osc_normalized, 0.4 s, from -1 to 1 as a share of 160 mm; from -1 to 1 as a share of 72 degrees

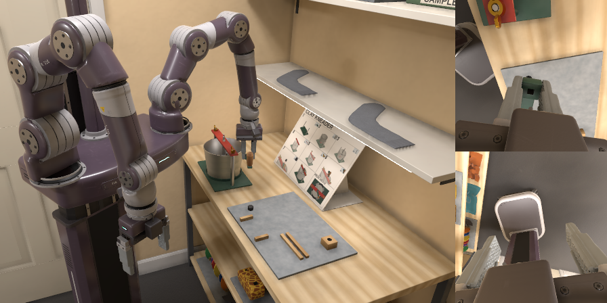R 318 -144 259, 0 0 -100, 0 -100 0, 94. L 131 508 199, 0 0 -100, 76 65 0, 26. Base. Camera 894 -563 882, -56 69 -45, 78 63 1

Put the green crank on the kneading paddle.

[-0.002, 0.000, 0.000, 0.000, 0.000, 0.000, -1.00, -0.515, 0.236, 0.146, -0.001, -0.005, -0.096, 1.00, 0.000, 0.000, 0.000]
